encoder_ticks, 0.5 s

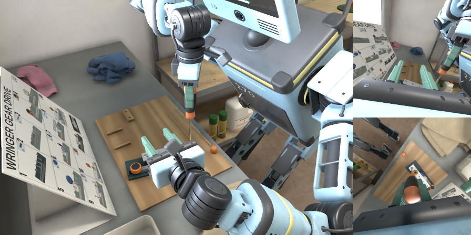R joints 162 9 -93 93 126 -91 126, 415 26 1032, 1 0 -100, 68 73 1, 29. L joints 96 37 -39 88 134 -67 -56, 563 96 1026, -9 -99 -7, -100 9 -1, 44. Torso joints 282. Base. Camera 766 516 1466, -41 -66 -64, -83 56 -4
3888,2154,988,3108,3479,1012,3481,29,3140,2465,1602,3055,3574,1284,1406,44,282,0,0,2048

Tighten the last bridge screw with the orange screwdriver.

3786,2154,1108,3109,3391,922,2777,1,3140,2465,1602,3055,3574,1284,1406,44,282,0,0,2048
